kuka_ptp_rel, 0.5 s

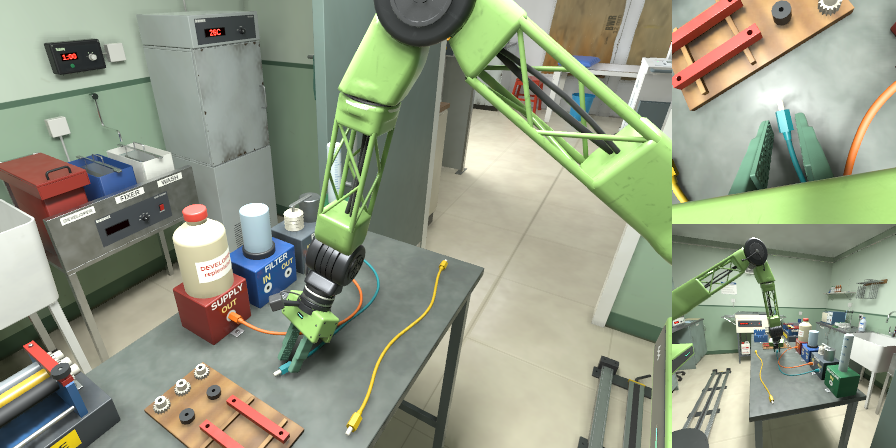R joints -13 48 120 -79 -27 22, 765 277 14, 15 50 -85, 96 -29 0, 29. Torso joints 717. Base. Camera 343 695 662, 50 -71 -49, -82 -57 -2

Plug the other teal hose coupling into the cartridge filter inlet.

PTP_REL {A1 -0.34, A2 0.66, A3 -0.31, A4 1.05, A5 -0.01, A6 -0.83}
